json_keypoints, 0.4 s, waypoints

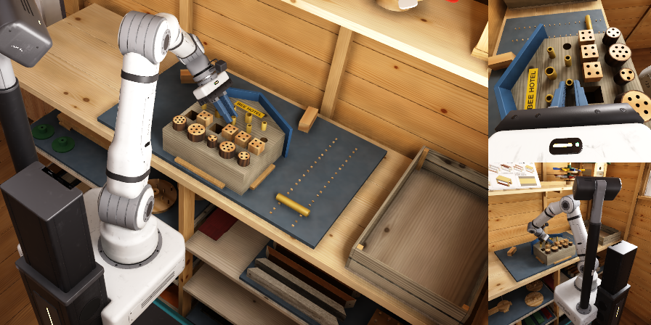R 490 4 1002, 0 -71 -71, -100 -1 1, 16. Base. Camera -523 -658 2049, 60 36 -71, 58 -81 9
{"arm": {"points": [489.2, 89.3, 1086.5, 507.5, 4.6, 1001.7, 471.7, 4.2, 1001.9]}, "base": [0.0, 0.0, 0.000]}

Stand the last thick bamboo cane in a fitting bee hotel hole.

{"arm": {"points": [489.5, 89.1, 1096.1, 514.1, 4.6, 1011.0, 465.7, 4.0, 1011.4]}, "base": [-0.2, 0.0, 0.000]}
